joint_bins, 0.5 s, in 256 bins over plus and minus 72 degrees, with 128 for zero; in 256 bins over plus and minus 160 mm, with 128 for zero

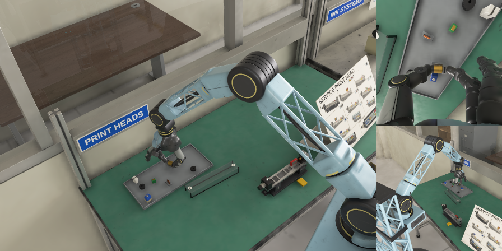R joints 3 48 4 86 -4 45 -2, 830 -1 58, 3 0 -100, 100 8 3, 31, tips 0 -28 175, 30 96 176, 0 26 177, -30 96 176. Torso joints 479. Base. Camera 52 789 1279, 47 -56 -68, -81 -57 -8

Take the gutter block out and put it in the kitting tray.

125 108 117 159 139 107 160 27 128 128 128 128 128 128 128 128 128 128 128 128 128 128 128 128
